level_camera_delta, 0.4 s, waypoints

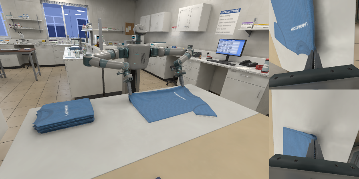R -20 493 1080, 21 87 -45, -37 50 79, 4. L 545 493 1343, 21 87 -45, -37 50 79, 4. Base. Camera 555, 1 38 92, 100 -4 0

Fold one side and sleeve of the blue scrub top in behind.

R487525527500500500501 L487525528500500500501 B500500500
